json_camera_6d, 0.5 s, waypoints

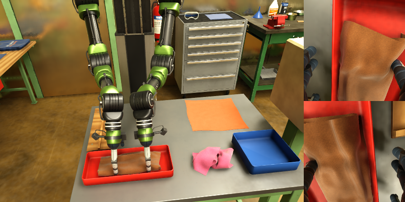R -139 228 918, 4 80 59, -1 -59 80, 125, tips 0 -72 145, 12 70 147, -12 70 147. L -21 220 924, 3 80 60, 13 59 -80, 123, tips 0 71 146, 12 -70 146, -12 -69 147. Base. Camera 1560, -4 -84 -54
{"right": {"position": [-0.139, 0.228, 0.918], "rotation": [-0.999, 0.032, 0.016, -0.007, -0.594, 0.804], "gripper": 0.125, "thumb": [0.000, -0.072, 0.145], "index": [0.012, 0.070, 0.147], "middle": [-0.012, 0.070, 0.147]}, "left": {"position": [-0.021, 0.220, 0.924], "rotation": [0.991, -0.102, 0.085, 0.129, 0.593, -0.795], "gripper": 0.123, "thumb": [0.000, 0.071, 0.146], "index": [0.012, -0.070, 0.146], "middle": [-0.012, -0.069, 0.147]}, "base": [0.000, 0.000, 0.000]}

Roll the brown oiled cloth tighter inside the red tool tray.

{"right": {"position": [-0.139, 0.226, 0.918], "rotation": [-0.999, 0.032, 0.015, -0.007, -0.598, 0.801], "gripper": 0.121, "thumb": [0.000, -0.068, 0.147], "index": [0.012, 0.069, 0.147], "middle": [-0.012, 0.070, 0.147]}, "left": {"position": [-0.021, 0.218, 0.924], "rotation": [0.991, -0.102, 0.085, 0.129, 0.595, -0.793], "gripper": 0.121, "thumb": [0.000, 0.069, 0.146], "index": [0.012, -0.069, 0.146], "middle": [-0.012, -0.069, 0.147]}, "base": [0.000, 0.000, 0.000]}
